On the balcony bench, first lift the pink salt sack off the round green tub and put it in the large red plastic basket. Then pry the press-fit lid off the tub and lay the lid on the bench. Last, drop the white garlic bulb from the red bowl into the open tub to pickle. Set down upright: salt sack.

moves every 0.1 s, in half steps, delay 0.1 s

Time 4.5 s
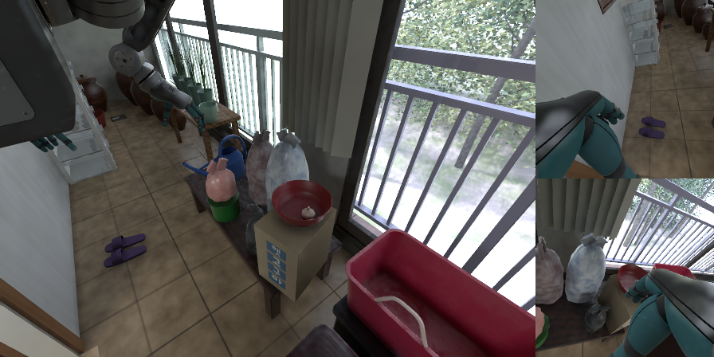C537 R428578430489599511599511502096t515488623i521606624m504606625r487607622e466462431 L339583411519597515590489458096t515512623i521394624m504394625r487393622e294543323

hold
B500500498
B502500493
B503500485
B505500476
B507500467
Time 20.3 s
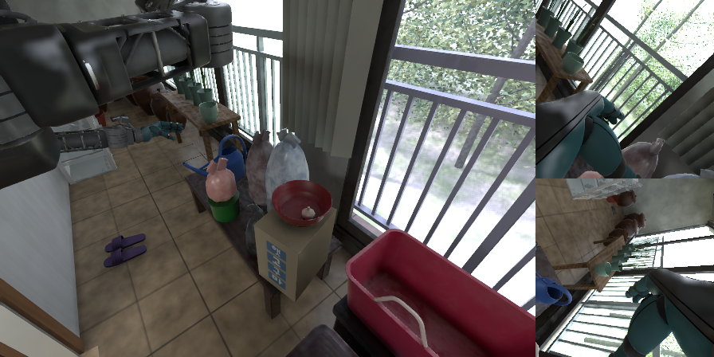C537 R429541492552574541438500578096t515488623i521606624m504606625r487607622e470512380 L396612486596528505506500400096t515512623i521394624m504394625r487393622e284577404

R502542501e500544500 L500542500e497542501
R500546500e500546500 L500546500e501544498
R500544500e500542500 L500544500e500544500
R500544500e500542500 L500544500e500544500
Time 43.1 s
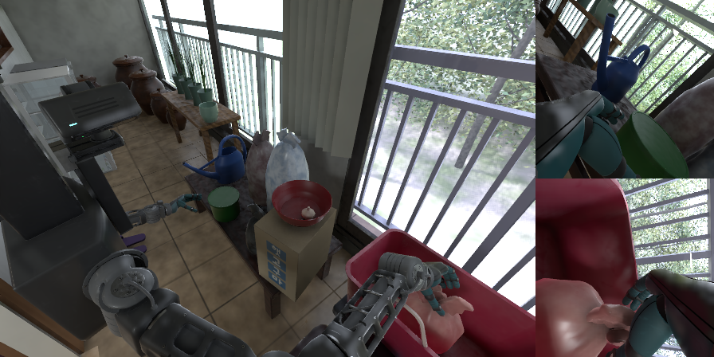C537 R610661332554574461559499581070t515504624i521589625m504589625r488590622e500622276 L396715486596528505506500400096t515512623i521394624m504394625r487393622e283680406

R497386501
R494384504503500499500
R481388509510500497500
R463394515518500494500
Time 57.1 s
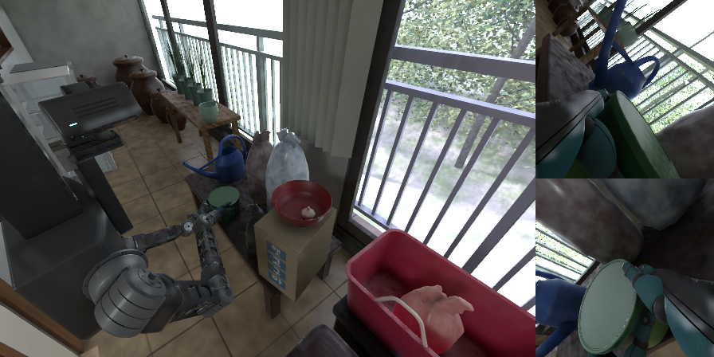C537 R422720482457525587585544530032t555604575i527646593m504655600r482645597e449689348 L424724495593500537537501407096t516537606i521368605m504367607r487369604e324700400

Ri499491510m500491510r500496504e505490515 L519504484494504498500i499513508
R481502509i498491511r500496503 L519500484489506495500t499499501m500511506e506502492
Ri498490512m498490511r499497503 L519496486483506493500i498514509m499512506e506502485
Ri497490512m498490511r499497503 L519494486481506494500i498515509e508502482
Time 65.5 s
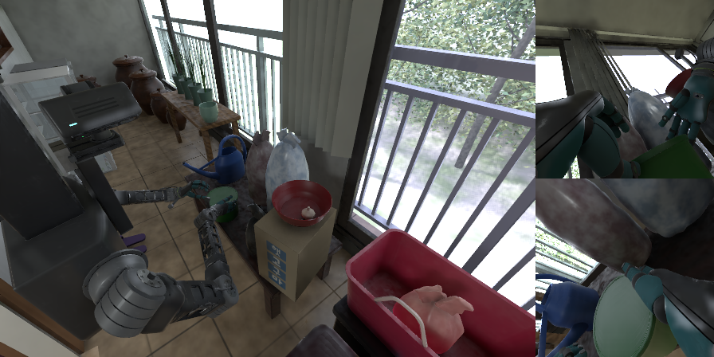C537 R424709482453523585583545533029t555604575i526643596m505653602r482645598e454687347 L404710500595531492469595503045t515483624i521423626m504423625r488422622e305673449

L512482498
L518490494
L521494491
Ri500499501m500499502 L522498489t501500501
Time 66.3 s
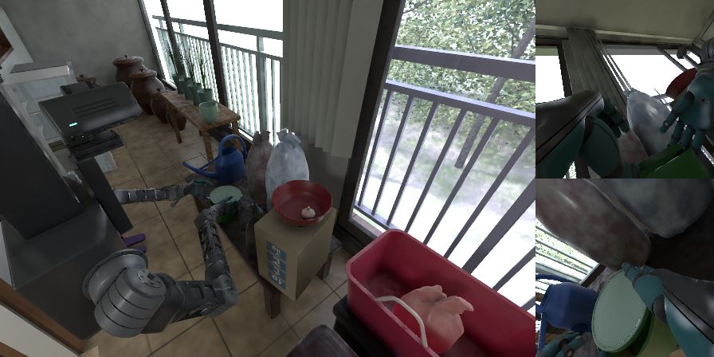C537 R425710482454523586583545533030t555604575i527643597m504656599r482645598e454687347 L410706498595531492469595503047t513485625i521423626m504423625r488422622e305672450

Ri498500500
Lt504497500
Rm501496505
R496498500i497500500m501495506
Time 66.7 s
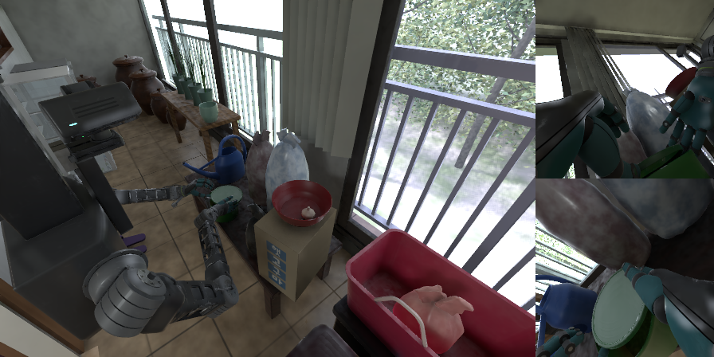C537 R425710482454524586584544532031t555604575i528643597m504656599r482645598e454687347 L412706498595532492469595503047t513485624i521423626m504423625r488422622e305672450

R494498500 L504502495t504496500
R490498498 L500502494
R486500497m501494507 L497502492t505496500
R483500495i497501500 L493500491
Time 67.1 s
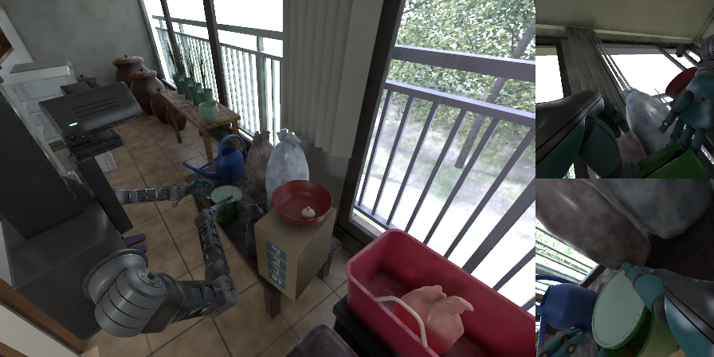C537 R425709482454524586584544532031t555604575i528643597m504656599r482645598e454687347 L412706498595532492469595503046t514484624i521423626m504423625r488422622e305672450

R479500493m501493508 L489500491
R476498495m502493508e496502500 L487500490
R476498495i497501499m502492508e497502501 L486500492t503499500
R478498495m503492509 L487502490
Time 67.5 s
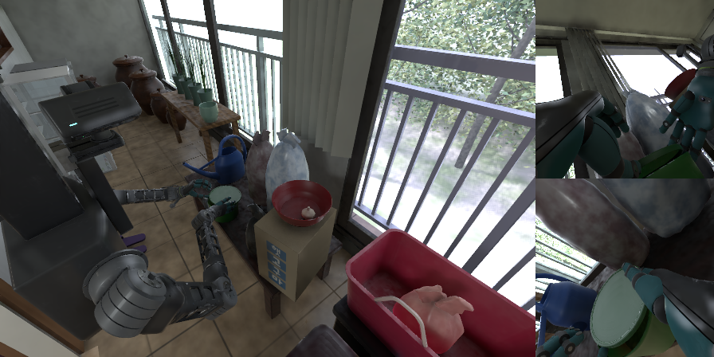C537 R423710480455524586584544532031t555604575i527644597m503655600r482645598e453688346 L409706496595531492469595503044t516482624i521423626m504423625r488422622e303672449

R480498496i496501498 L490502492
R482498497i496501499m503493508 L492502492t502500500
R484498498i496500499m503492509 L494500493
Ri496501498m503491509 L496500494t502501501
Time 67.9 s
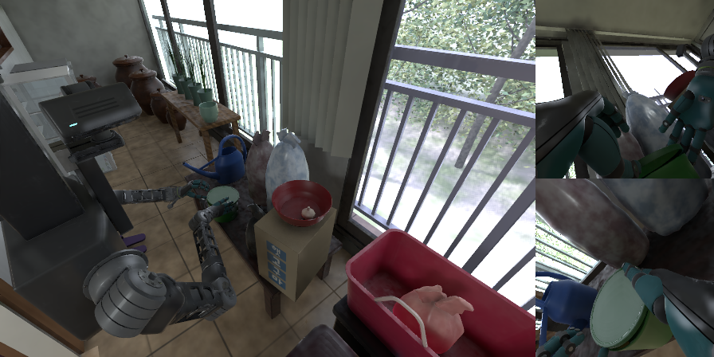C537 R420709479455524586584544532030t555604575i527643598m503655600r482645598e452689346 L407706495595531492469595503044t516482624i521423626m504423625r488422622e300671448

R490498498i496502497 L495502496
R495500496i496500499m503491509 L493506497
R502500494m504491509 L490510498t502500500
R510498497i495501499m504491509 L488512502
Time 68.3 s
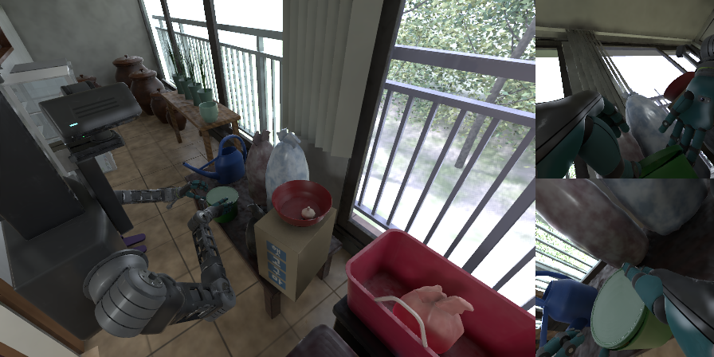C537 R419709478455524586584544532029t555604575i527643597m503653602r482645598e452689345 L405706495595531492469595503045t516483625i521423626m504423625r488422622e299671448

R516498502i497500500m504494506 L488514508t498500500
R520498510 L492518514t498500500
R520500515i499500500m503497503 L495522517t497501500
R520500515i500500501 L494522519
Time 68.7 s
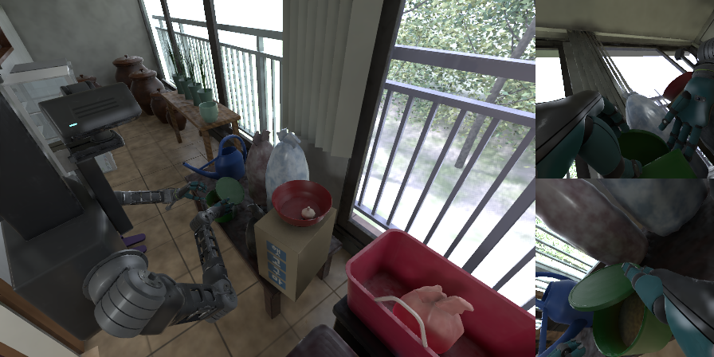C537 R422709478454523586583545532026t555604575i524643596m505646610r482645598e453689345 L403709496595531492469595503045t516483625i521423626m504423625r488422622e301672448

R515500511m502500501 L495522517
Ri501499501m501502499 L496520516
R501500503i502500500m498508493 L495514511
Rm498508492 L498506506
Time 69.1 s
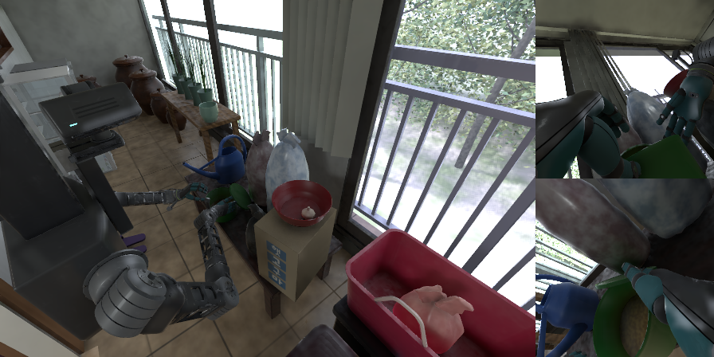C537 R425709481454523586583545533026t555604575i524643597m507645611r482645598e454688346 L402714499595531492469595503045t515483625i521423626m504423625r488422622e305674448

Ri502500500m498506493
Rm499501498 L500502500
Rm499500499
Rm499499500
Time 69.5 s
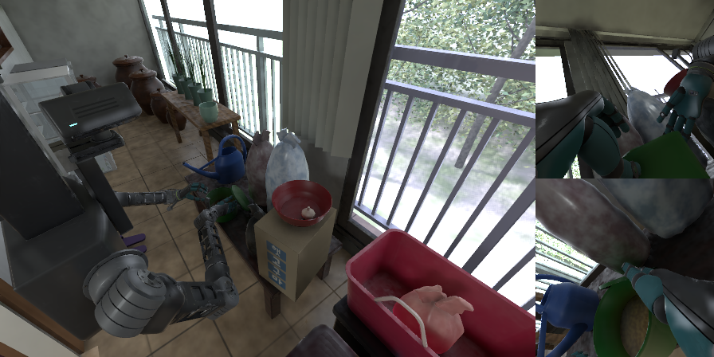C537 R425709481454523586583545533028t555604575i527643597m505651605r482645598e454688346 L402714500595531492469595503045t515483625i521423626m504423625r488422622e306674449

Rm500504495
hold
Rm500505494
hold
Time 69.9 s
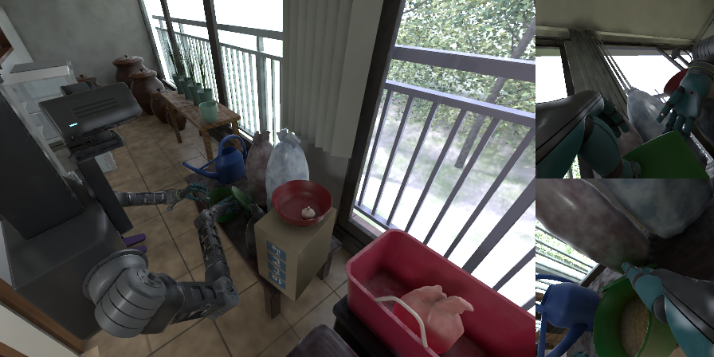C537 R425709481454523586583545533028t555604575i527643597m504650606r482645598e454688346 L402714500595531492469595503045t515483625i521423626m504423625r488422622e306674448

hold
R491486479m500499500e511502485 L497474501500496506500
R481470456e517506470 L496446500497490514500
R471454434m500503495e518512456 L500426500495484522500
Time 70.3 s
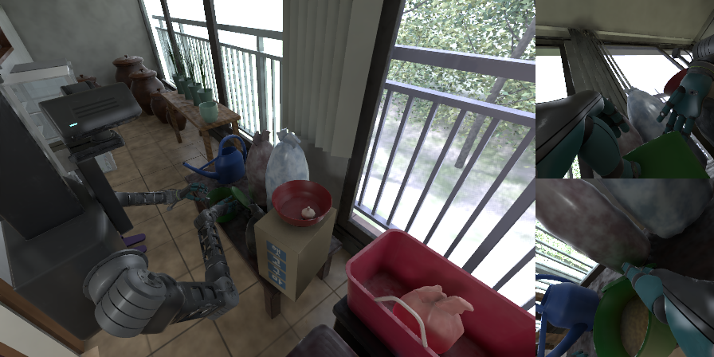C537 R425708480454523586583545533028t555604575i527643597m504650606r482645598e455688345 L402713500594532493468595502045t515483625i521423626m504423625r488422622e304673448

R465446423e513516451 L512428496496482526500
R465438416e512514451 L536442497497480529500
R470432416e510510454 L557462498497480529500
R480424423499502497500e512504466 L571480497494478530500
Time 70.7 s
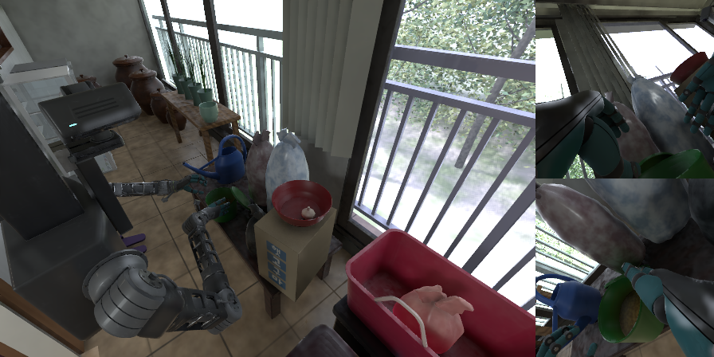C537 R418698465454523586583545533028t555604575i527643597m504650606r482645598e458691336 L404700500588548503452588495045t515483625i521423626m504423625r488422622e290660449

R491414432e515500480 L575486496494478530500
R507404447498504495500m500499500e519492497 L574488498496478531500
R521400459496506494500m500503496e521486513 L575488501497478529500
R532396470497506492500e522480526 L573488502497480529500
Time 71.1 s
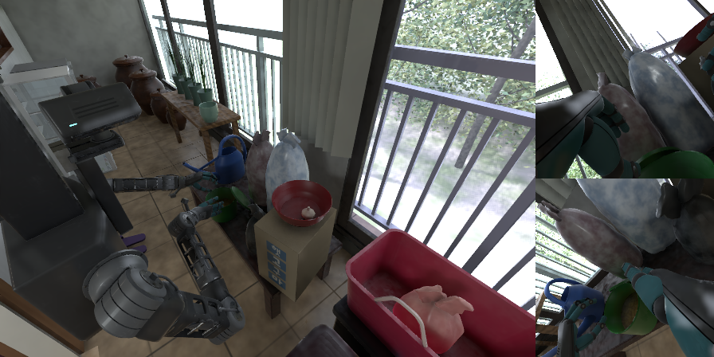C537 R416681451456525586585543530028t555604575i527643597m504650607r482645597e461691331 L418697500575565513437576484045t515483625i521423626m504423625r488422622e291658453

R539394475497506492500e522478537 L567494500498482527500
R540394477495506491500e520474545 L557506504496484524500
R537396478495506491500e518470551 L549524507496484520500
R535402478495506491500e516466550 L537532509498488516500
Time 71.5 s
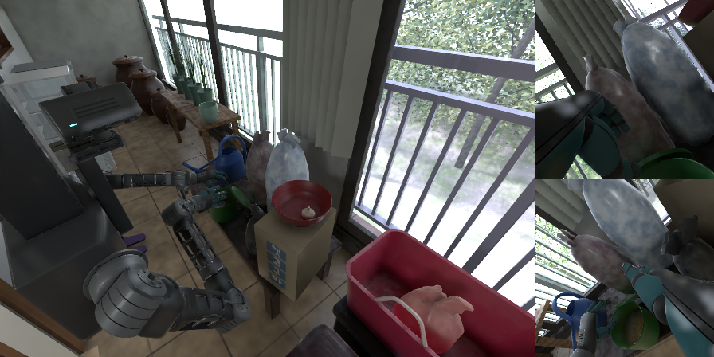C537 R424661446461530587588540525028t555604575i527643597m504650606r482645597e465687338 L431697500560578520427563473045t515483625i521423626m504423625r488422622e300656459

R534408480497506492500e514464551 L527532507500492511500
R531418482496506494500e513464547 L516518504500496506500
R526430485498506495500e513466542 L506508502
R520444489498504495500e523460533
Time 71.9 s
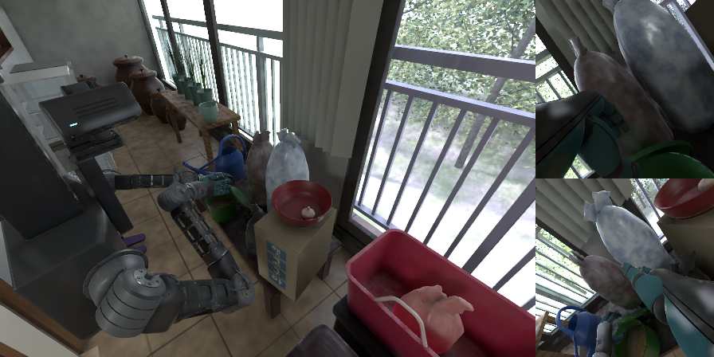C537 R431642441467535588591536521028t555604575i527643597m504650606r482645597e468680348 L437703502551583522424556467045t515483625i521423626m504423625r488422622e308659461

R515458491497502497500e532458526
R509474493499502497500e524468514
Re511488505
R500500500 L498500499
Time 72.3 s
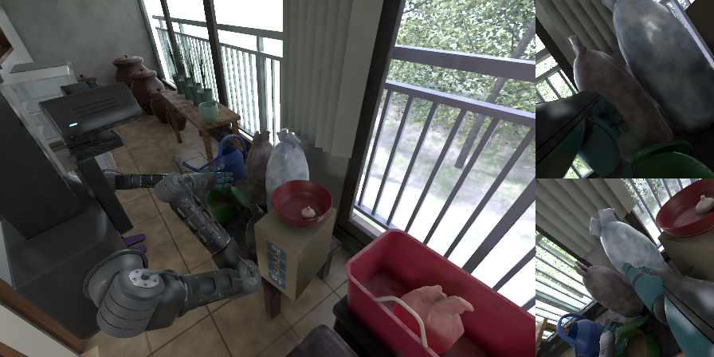C537 R434633439469537588592534518028t555604575i527643597m504650606r482645597e473672353 L437703502551583522424556467045t515483625i521423626m504423625r488422622e308659461

hold
hold
hold
L509514504t500494500i500506500m500504501r500505500
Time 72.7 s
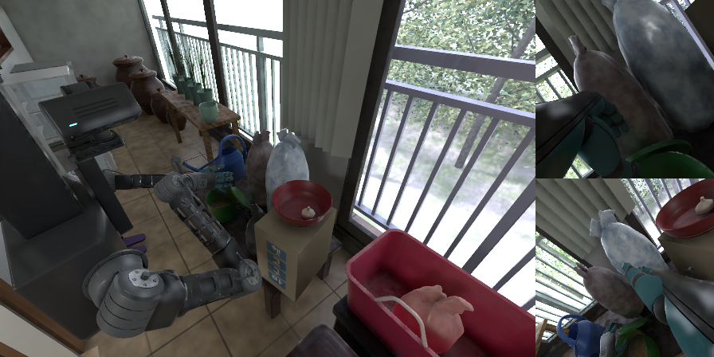C537 R434633439470537588592534518028t555604575i527643597m504650606r482645597e473672353 L437703502551583522424556467045t515483625i521423626m504423625r488422622e308659461

L514528508
L521538511i500506500m500504501r500505500
L523536514t500495500i500506500m500506500r500505500
L521534513t500495500i500506500m500506500r500505500
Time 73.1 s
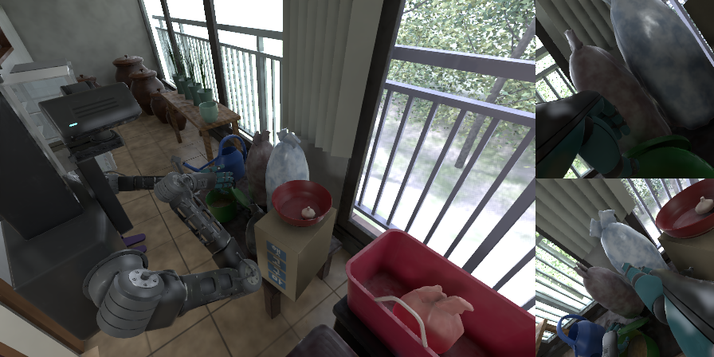C537 R434633439470537588592534518028t555604575i527643597m504650606r482645597e473672353 L439707503551583522424556467036t515478625i521429626m504427626r488427622e311662461

L517528511t500495500i500506500m500506500r500505500
L512522507t500494500i500506500m500506500r500505500
L507512503t500494500i500506500m500506500r500505500
L504506502t500494500i500506500m500506500r500505500
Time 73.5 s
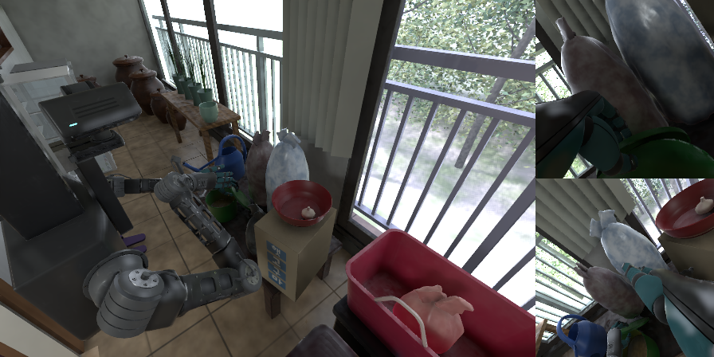C537 R434633439470537588592534518028t555604575i527643597m504650606r482645597e473672353 L443713506551583522424556467023t515472625i521436626m504434626r488433622e316665461

L500502500t500494500i500506500m500506500r500505500
Lt500494499i500506499m500506499r500505500
Lt500494499i500507499m500506499r500505500
Lt500494500i500506500m500506500r500505500
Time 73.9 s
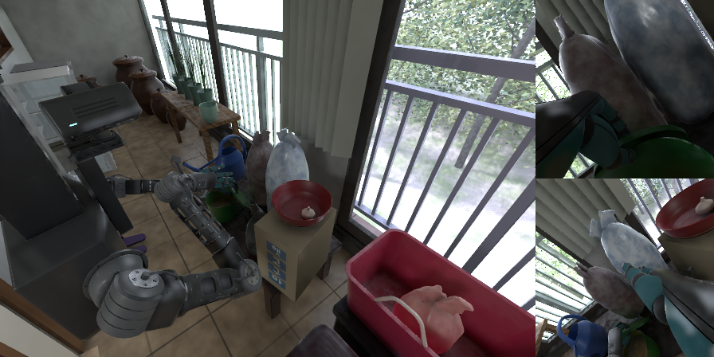C537 R434633439470536588592534518028t555604575i527643597m504650606r482645597e473672353 L443714506551583522424556467008t515465625i521443626m504441626r488439622e317666460

Lt500496500i501500500m500505500r500505500
Lt500500499i500502499m500500499r500508500
Lt501491496i499507497m500502498
Lt502482492i499513495m500505497r500503499
